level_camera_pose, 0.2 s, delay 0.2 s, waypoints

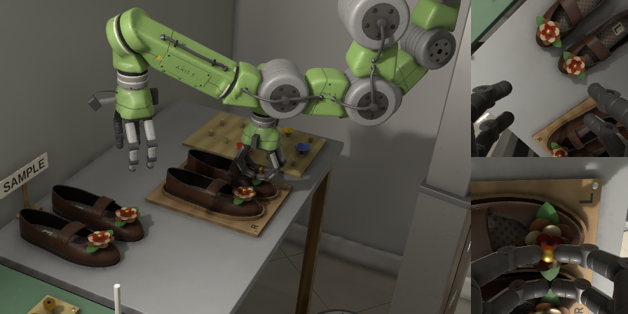R 108 825 1335, 0 100 0, 91 0 -42, 9, tips 18 -13 131, 18 12 131, -18 9 130, -18 -9 130. L -167 643 1108, 0 100 0, -41 0 91, 77, tips 18 47 147, 18 -47 147, -18 -47 147, -18 47 147. Base. Camera 883, 3 50 86, 100 -6 0
R527706584500600500591500458009t500500500i500500500m500500500r500500500 L458661527500600500459500591077t500500500i500500500m500500500r500500500 B500500500

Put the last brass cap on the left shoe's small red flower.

R527707584500600500591500458005t500502499i500498499 L458661527500600500459500591078t500501500m500499500
